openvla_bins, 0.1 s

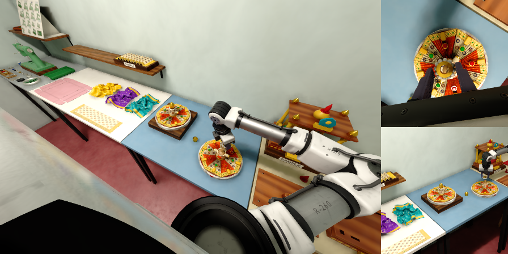R 171 78 618, 30 57 76, 27 71 -65, 42. Base. Camera 1449, 0 -67 -74

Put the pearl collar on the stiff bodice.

126 130 127 128 128 128 74 128 128 128
